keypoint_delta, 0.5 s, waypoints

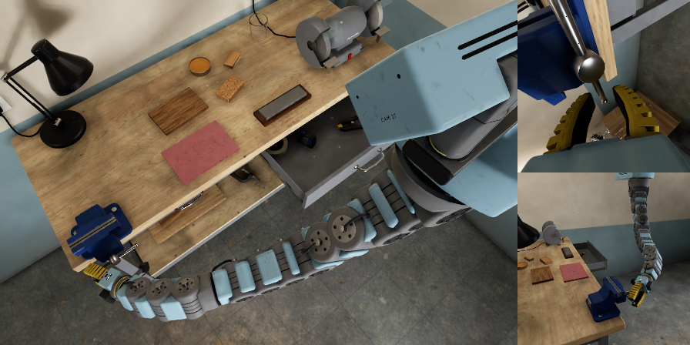R -510 1024 205, -84 41 35, 28 89 -36, 35. Base. Camera 1222, -2 88 47, 100 2 0

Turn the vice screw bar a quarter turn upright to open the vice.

R488506505500505496498497499
